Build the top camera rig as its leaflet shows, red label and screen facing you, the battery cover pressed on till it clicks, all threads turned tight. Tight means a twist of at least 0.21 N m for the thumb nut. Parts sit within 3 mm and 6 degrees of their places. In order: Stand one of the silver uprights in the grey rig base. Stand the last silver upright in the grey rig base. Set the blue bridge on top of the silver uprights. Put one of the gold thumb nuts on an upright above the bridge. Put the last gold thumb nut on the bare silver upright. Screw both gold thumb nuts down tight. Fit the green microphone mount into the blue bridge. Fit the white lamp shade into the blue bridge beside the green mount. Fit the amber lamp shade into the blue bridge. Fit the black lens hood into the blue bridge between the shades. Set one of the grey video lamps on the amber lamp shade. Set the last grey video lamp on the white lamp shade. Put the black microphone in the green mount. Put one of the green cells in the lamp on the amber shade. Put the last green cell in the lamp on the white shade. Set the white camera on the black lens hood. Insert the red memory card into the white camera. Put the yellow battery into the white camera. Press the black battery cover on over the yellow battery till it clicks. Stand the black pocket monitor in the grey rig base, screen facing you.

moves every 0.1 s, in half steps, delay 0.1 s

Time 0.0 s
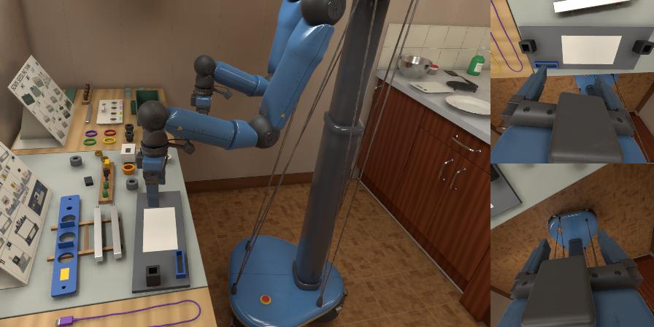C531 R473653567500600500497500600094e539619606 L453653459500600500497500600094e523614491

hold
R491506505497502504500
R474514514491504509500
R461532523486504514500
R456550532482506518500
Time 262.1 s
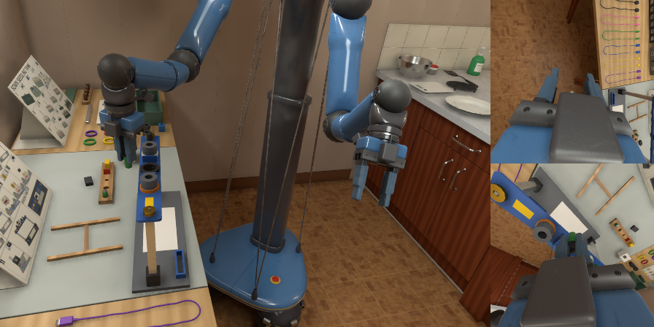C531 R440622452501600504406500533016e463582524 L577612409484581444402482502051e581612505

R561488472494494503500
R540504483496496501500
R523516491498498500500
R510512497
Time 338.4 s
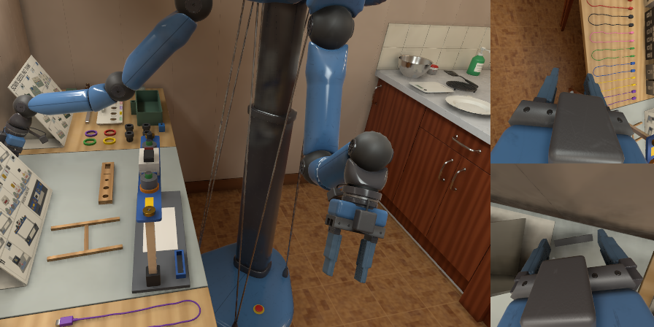C531 R306685519461587469438500578093e405610547 L556624368484581444402482502051e561625464

R500520502
R502506502
hold
R502498500502500500460
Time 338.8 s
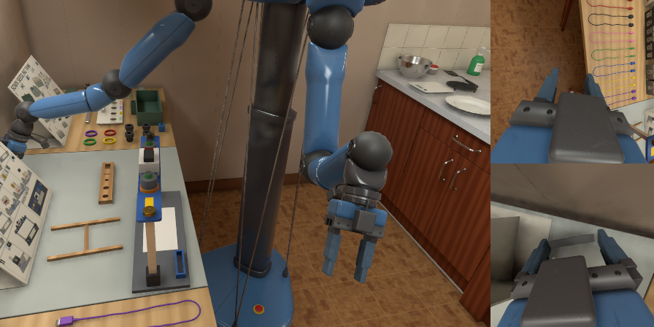C531 R306688520461586469438500578093e404609547 L556624368484581444402482502051e561625464

R500498500502500500460
R500500500500500500460
hold
R500500500500500500460
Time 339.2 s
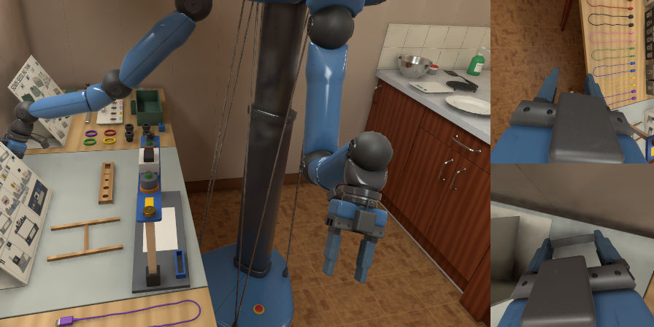C531 R306688520461587469438500578079e404609547 L556624368484581444402482502051e561625464

R500500500500500500490
R500500500500500500490
R500500500500500500490
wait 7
R500500498
hold
hold
hold
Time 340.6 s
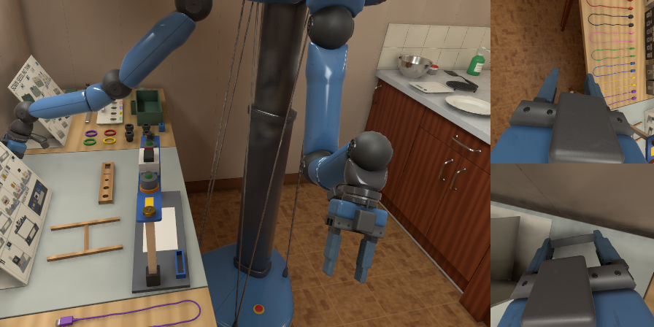C531 R306688519461587469438500578079e404609546 L556624368484581444402482502051e561625464

R500476502
R509456505
R537458519498502498500
R565474534497504496500
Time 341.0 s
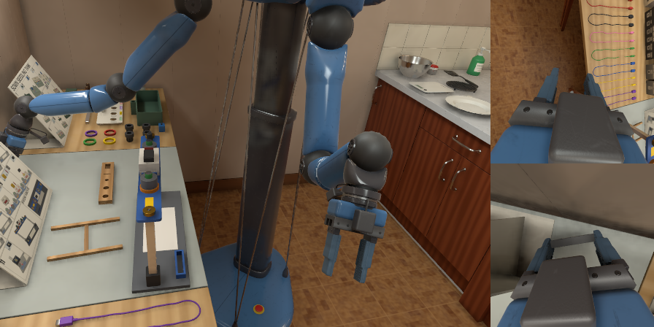C531 R310681521461587469438500579079e411615548 L556624368484582444402482502051e561625464

R582492540500506498500
R588504537500508498500
R586508529502510500500
R580504522502510502500
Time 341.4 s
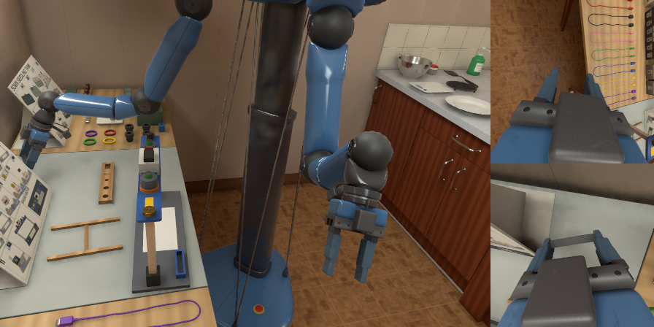C531 R328680529460587472443501582079e431626551 L556624368484581444402482502051e561625464

R569506515500508502500
R554510513500506502500
R536516509
R519518506
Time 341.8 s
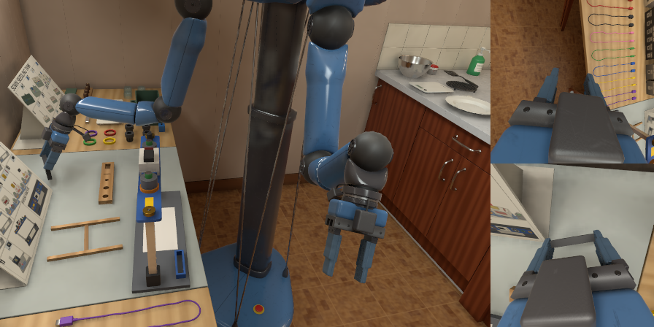C531 R340683532458587474447499585079e445630552 L556624368484581444402482502051e561625464

R506512503
hold
R500500500
hold
